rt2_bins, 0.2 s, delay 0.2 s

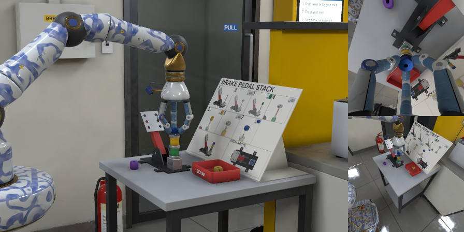R 608 190 973, 0 1 -100, 95 31 0, 25, tips 0 -21 146, 18 10 146, -17 10 146. Camera 172 -1291 1271, 28 95 -16, 96 -28 0

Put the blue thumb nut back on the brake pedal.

0 128 128 128 128 128 39 237 128 128 128 128 128 128 128 128 128
